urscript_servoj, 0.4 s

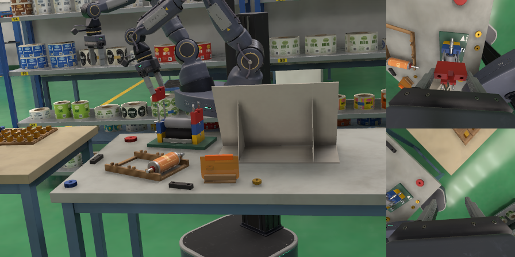R joints 33 13 24 90 -26 76 -4, 428 -375 321, 0 0 -100, 0 -100 0, 70. L joints -44 46 -4 91 -19 77 -10, 371 -14 226, -16 30 -94, -89 -46 0, 75. Torso joints 595. Base. Camera 1451 1573 565, -60 -76 -26, -77 63 -8
servoj([0.5834, 0.2246, 0.4273, 1.5735, -0.4527, 1.3238, -0.0653]) # right
rq_move(92) # right
servoj([-0.7657, 0.8032, -0.0653, 1.5847, -0.3304, 1.3397, -0.1814]) # left
rq_move(81) # left
set_torso([0.595])
set_base([0.000, 0.000, 0.0000])

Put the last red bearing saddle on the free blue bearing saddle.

servoj([-0.7564, 0.7980, -0.0688, 1.6107, -0.3340, 1.3159, -0.1815]) # left
rq_move(103) # left
set_base([0.000, 0.000, -0.0005])
